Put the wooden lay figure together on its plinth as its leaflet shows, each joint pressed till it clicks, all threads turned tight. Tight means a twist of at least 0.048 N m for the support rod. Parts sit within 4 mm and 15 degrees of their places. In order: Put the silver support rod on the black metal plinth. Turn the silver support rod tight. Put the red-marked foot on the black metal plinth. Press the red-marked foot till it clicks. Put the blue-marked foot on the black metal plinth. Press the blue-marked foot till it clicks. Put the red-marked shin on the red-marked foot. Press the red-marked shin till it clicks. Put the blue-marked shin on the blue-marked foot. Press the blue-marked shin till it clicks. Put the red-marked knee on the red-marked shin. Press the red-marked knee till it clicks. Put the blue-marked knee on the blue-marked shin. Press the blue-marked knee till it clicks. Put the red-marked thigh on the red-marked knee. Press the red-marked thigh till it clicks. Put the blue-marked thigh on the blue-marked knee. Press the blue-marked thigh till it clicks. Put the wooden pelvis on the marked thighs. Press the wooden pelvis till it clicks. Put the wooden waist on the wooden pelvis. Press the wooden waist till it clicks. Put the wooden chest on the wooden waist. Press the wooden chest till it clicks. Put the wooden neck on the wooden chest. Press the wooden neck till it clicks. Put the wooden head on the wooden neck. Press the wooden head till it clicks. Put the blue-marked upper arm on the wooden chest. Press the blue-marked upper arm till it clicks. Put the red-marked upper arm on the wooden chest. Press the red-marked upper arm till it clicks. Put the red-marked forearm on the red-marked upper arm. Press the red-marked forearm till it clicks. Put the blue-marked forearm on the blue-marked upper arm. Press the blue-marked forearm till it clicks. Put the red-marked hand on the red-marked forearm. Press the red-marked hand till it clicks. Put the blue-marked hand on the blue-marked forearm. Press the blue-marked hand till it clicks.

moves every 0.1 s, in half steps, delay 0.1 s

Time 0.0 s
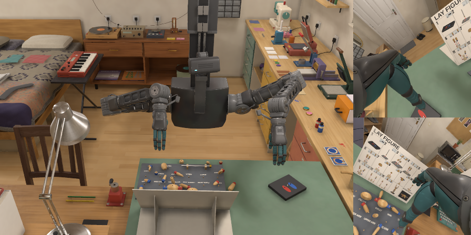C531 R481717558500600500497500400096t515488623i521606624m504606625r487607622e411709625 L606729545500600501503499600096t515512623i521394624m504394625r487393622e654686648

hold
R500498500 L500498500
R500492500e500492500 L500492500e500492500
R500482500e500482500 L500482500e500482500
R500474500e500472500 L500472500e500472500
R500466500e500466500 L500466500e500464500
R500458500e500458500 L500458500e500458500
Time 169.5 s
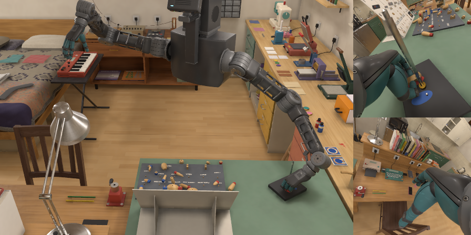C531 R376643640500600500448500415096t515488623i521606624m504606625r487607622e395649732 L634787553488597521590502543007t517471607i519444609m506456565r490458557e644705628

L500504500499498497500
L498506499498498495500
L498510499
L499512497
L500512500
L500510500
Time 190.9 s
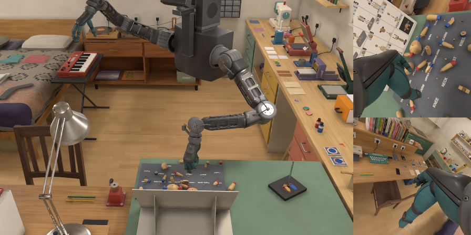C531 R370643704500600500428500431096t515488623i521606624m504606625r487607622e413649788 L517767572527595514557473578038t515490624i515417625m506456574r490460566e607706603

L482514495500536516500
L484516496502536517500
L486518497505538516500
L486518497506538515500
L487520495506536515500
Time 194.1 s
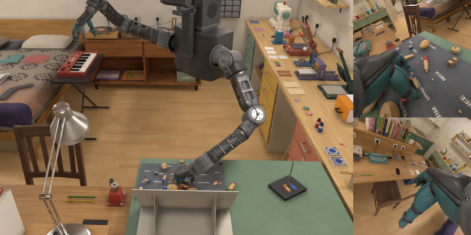C531 R370643704500600500428500431096t515488623i521606624m504606625r487607622e413649788 L507788570506596526597500478039t515490624i515416625m506456574r490460566e593712600

L500510500
L500508500
L500504500
L500500500
hold
hold
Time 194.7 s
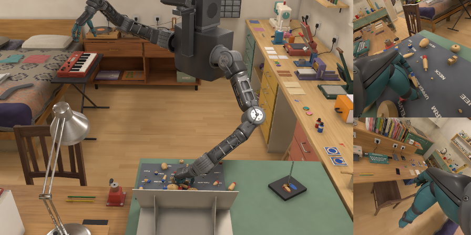C531 R370643704500600500428500431096t515488623i521606624m504606625r487607622e413649788 L507789570506596526597500478039t515490624i515416625m506456574r490460566e592712600

hold
Lt499500500
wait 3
Lt500495500i500506500
hold
hold
Lt500496500i500505500
Li500505500
Lt500496500
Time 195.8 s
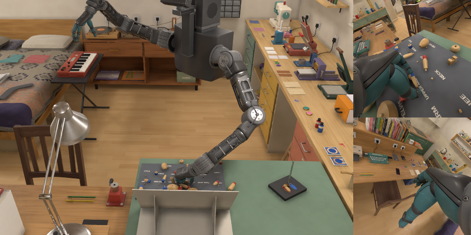C531 R370643704500600500428500431096t515488623i521606624m504606625r487607622e413649788 L507789570506596526597500478031t515486624i515424625m506456574r490460566e593712600

Lt500496500i500504500
Lt500495500i500504500
Lt500499500i500501500
Lt500495499i501504499m500500499r500500499
Lt500493499i501507499m500500497r500500497
hold
L500498500t500492499m500500497r500500497
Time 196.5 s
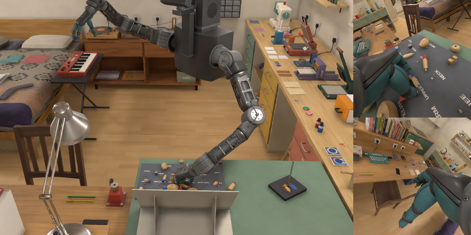C531 R370643704500600500428500431096t515488623i521606624m504606625r487607622e413649788 L507789570506596526597500478026t515483624i515427625m506456573r490460564e592712600

L500494500i500507499m500500497r500500497
L500482500m500500497
L500468500m500500497r500500497
L503462499
L503464499t500495499i501505499m500500497r500499498
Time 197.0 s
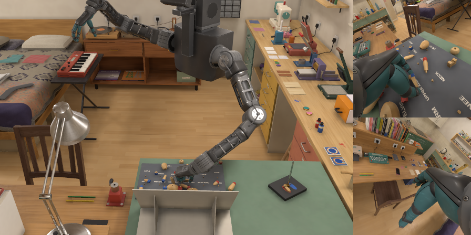C531 R370643704500600500428500431096t515488623i521606624m504606625r487607622e413649788 L507785570506596526597500478026t515483624i515427625m506456568r490460560e595710599

L500476500t500496500m500499499
L499488502502500501500r500499500
Lm500500501r500500501
Li500504500
Lt501493499i501505499
